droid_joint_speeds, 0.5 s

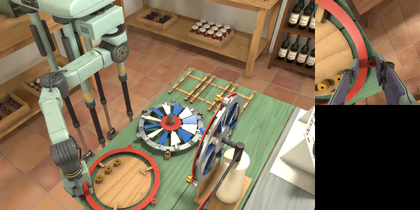R joints 95 94 -89 67 -87 92 4, 528 -564 28, 0 0 -100, -53 -85 0, 36. Torso joints 618. Base. Camera 1052 -776 907, -44 58 -69, 82 56 -5

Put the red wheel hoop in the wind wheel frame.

[0.01, 0.10, 0.06, 0.04, 0.07, 0.10, 0.03, 1.00, 0.000, 0.000, 0.000, 0.000]
